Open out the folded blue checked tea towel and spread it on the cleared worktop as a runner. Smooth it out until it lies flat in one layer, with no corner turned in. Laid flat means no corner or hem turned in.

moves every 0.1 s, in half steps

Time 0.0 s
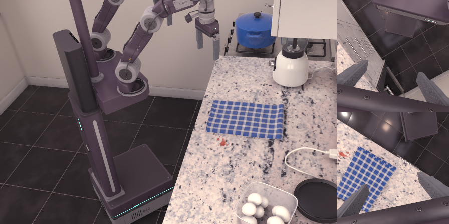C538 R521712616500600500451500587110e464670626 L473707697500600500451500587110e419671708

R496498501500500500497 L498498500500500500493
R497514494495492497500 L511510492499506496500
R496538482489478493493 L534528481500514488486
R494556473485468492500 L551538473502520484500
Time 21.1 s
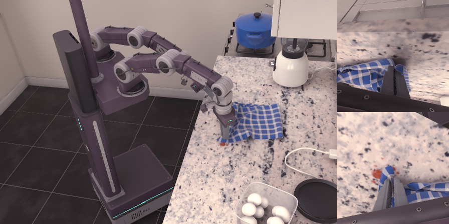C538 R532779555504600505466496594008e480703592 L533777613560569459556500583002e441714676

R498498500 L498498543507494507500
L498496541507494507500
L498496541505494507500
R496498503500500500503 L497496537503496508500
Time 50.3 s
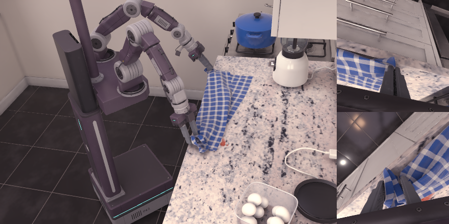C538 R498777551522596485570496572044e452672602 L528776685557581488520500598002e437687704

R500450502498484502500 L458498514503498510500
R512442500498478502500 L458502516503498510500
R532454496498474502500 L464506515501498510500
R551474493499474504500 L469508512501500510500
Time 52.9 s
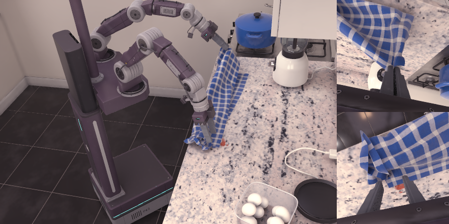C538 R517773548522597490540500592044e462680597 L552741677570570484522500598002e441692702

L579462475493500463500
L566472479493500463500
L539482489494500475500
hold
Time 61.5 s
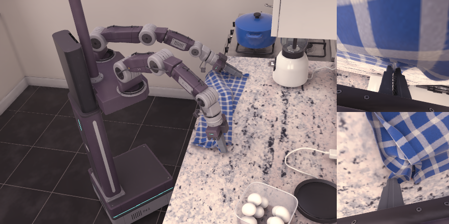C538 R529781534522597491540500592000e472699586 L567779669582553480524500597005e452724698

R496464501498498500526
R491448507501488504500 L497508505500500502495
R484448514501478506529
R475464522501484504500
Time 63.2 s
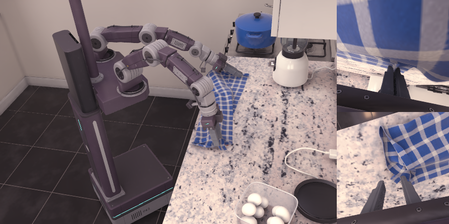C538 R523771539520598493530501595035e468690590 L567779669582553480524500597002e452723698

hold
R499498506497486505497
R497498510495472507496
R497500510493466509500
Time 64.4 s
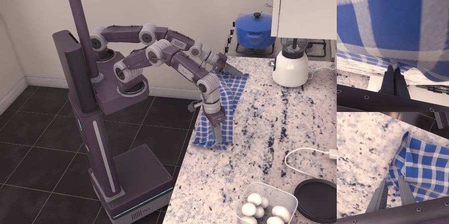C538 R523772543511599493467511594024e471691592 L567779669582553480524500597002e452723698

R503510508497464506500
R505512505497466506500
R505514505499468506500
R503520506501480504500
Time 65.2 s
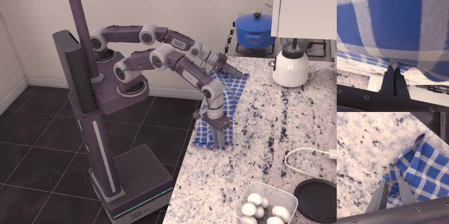C538 R524780544507600494443509582024e474696591 L567779669582553480524500597002e452723698

R498502502500500500497
hold
R500500502500500500490
R500500500500502500490
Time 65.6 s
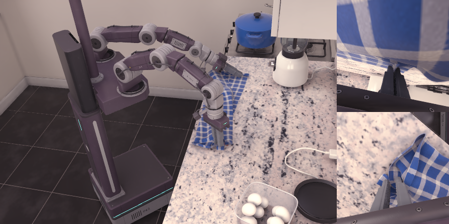C538 R524780544507600494444509582012e474696591 L567779669582553480524500597002e452723698

R500500500500500500494
hold
hold
hold
R498500502498502500495
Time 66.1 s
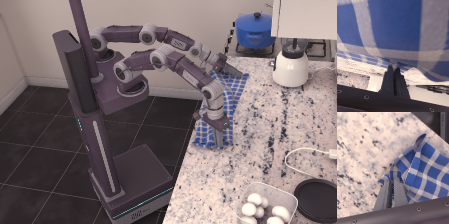C538 R524780544507600494443509582007e474696591 L567779669582553480524500597002e452723698

hold
R498500502500500500500
hold
hold
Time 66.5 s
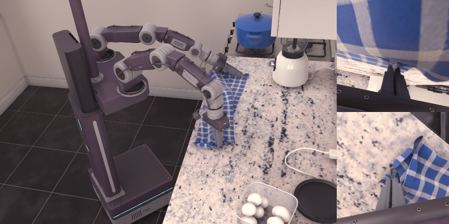C538 R524780544507600493444509582002e474696591 L567779669582553480524500597002e452723698

R500498502
R500496500
R498492498
R495480493500508498500
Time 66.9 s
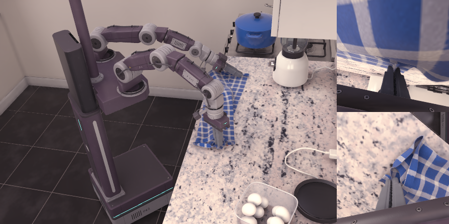C538 R524780544507600494444509582002e474696591 L567779669582553480524500597002e452723698

R492464485499522494500
R489458477501534492500
R486462476503538492500
R487472478503538494500
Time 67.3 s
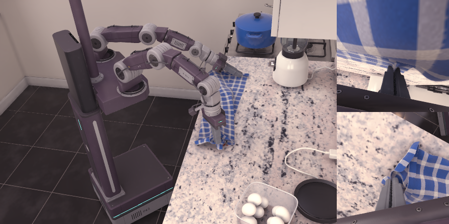C538 R523772540511599493463511592002e471694590 L567779669582553480524500597002e452723698

R489478479503538494500
R492486483503538492500
R492492485503538492500
R492500487503538492500
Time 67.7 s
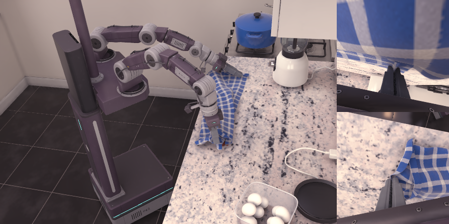C538 R521769536514599493490508599002e469693588 L567779669582553479524500597002e452723698

R494504489503538492500
R497504492501530494500
R497502494
R497500496498504500500
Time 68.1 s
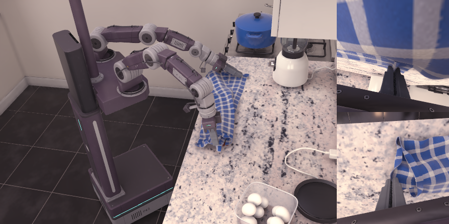C538 R521770535517598493510505599002e468692588 L567779668582553479524501597002e452723697

hold
R497498496
hold
R495494497 L497502508503500504500
R487472496495504495500 L487478506503500510500
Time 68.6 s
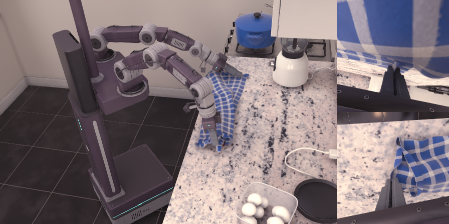C538 R520770535517598493510505599002e468692588 L566779668581555479525500597002e452723697

R479446497493510491500 L476446503504500514500
R467424497490512487500 L464414503506500515500
R461416497488512486500 L454402502506502517500
R457414496490512485500 L449400499506502515500
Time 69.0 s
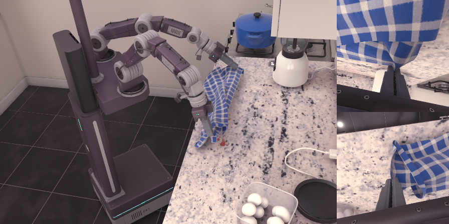C538 R515755535526595486519510598002e459680594 L559762667574564480526500597002e448709697

R457414494492514485500 L447402497506504513500
R454418488492512487500 L445404494506504513500
R450420487492512487500 L440406492506504513500
R445422485492512487500 L436408493504504512500
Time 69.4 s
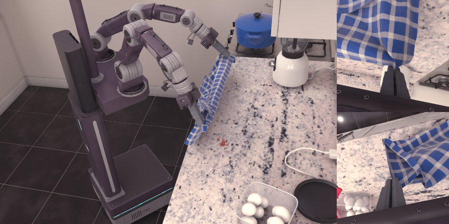C538 R505738533534591479529511595002e449671601 L548743665568571480529500596002e441695697

R443422484492510487500 L432410493503504510500
R441422482492510487500 L430412494503506510500
R439422480494510487500 L430414492503506508500
R437424481494510487500 L428416492503506504500
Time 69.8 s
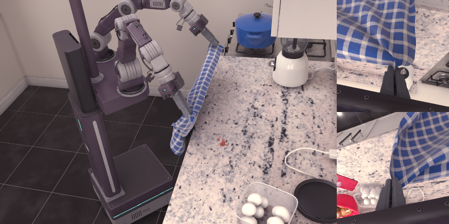C538 R493723530542587473537511592002e441667606 L534725662563575478533500595002e432683698

R435424481492512487500 L426416492502506502500
R431426483492512485500 L422418493502506502500
R431428485494512485500 L423422495500508502500
R433434485494510487500 L425430496500508502500
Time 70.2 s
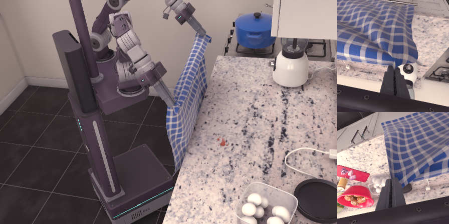C538 R480708526549581467545510589002e434664611 L518709660562575475538500593002e420673700

R440440486495508491500 L433440497502508502500
R450452487495508493500 L443452498502506500500
R460464489495506493500 L456462500502504500500
R477478495 L474478504
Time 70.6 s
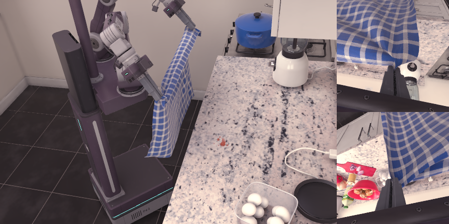C538 R470699524552577463549509587002e430664611 L508700658561575473541500591002e411668702

hold
R500496498498502500500
hold
hold
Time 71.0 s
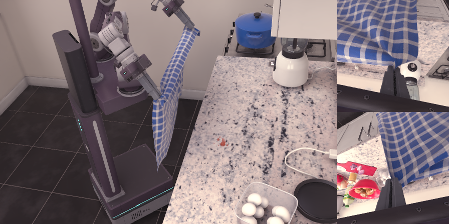C538 R470698524552577463549508587002e430664611 L507700658560575473541500591002e411668702

hold
hold
hold
hold
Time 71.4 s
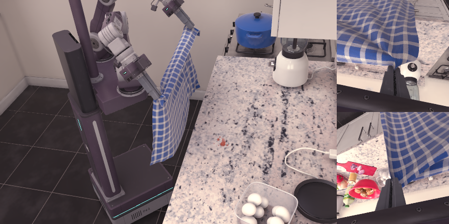C538 R470698524552577463549508587002e430664611 L507700658560575473541500591002e411668702

hold
hold
hold
hold
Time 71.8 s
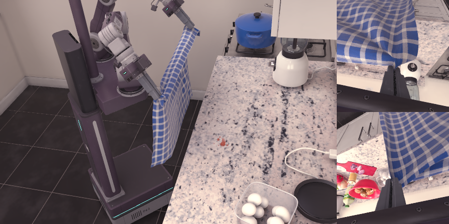C538 R470698524552577463549508587002e430664611 L507700658560575473541500591002e411668702

hold
hold
hold
hold
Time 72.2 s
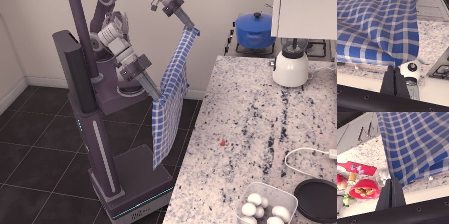C538 R470698524552577463549508587002e430664611 L507700658560575473541500591002e411668702

hold
hold
hold
hold
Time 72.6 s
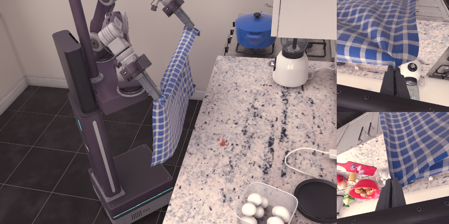C538 R470698524552577463549508587002e430664611 L507700658560575473541500591002e411668702

hold
hold
hold
hold
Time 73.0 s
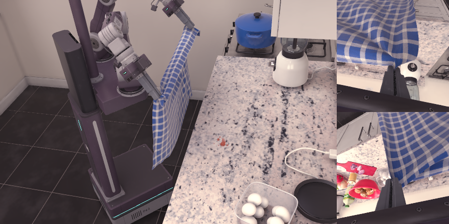C538 R470698524552577463549508587002e430664611 L507700658560575473541500591002e411668702

hold
hold
hold
hold
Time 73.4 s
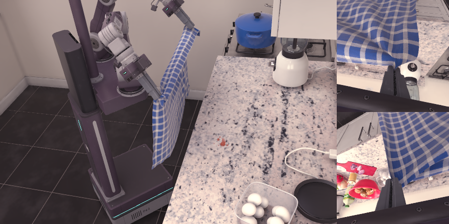C538 R470698524552577463549508587002e430664611 L507700658560575473541500591002e411668702

hold
hold
hold
hold
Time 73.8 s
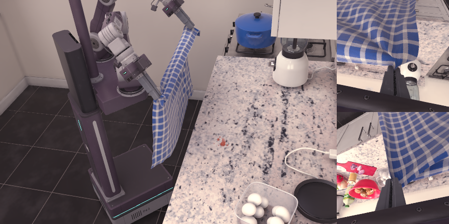C538 R470698524552577463549508587002e430664611 L507700658560575473541500591002e411668702

hold
hold
hold
hold
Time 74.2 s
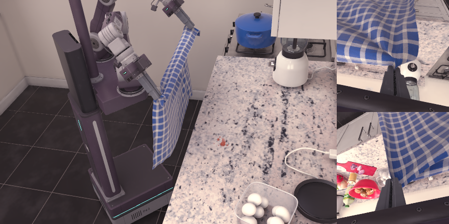C538 R470698524552577463549508587002e430664611 L507700658560575473541500591002e411668702

hold
hold
hold
hold
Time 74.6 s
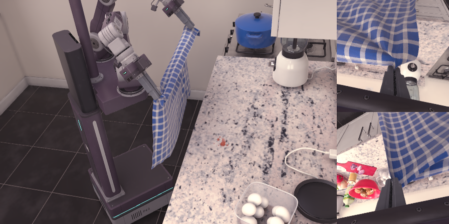C538 R470698524552577463549508587002e430664611 L507700658560575473541500591002e411668702

hold
hold
hold
hold
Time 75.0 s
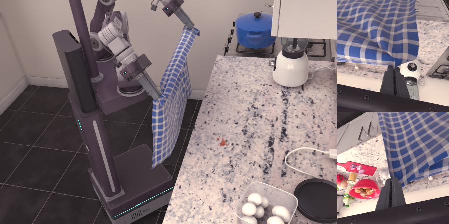C538 R470698524552577463549508587002e430664611 L507700658560575473541500591002e411668702

hold
hold
hold
hold
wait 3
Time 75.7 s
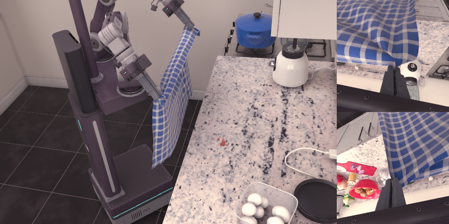C538 R470698524552577463549508587002e430664611 L507700658560575473541500591002e411668702

hold
hold
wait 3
R504520499490506512500 L503522506
R508540499481512523500 L506546503
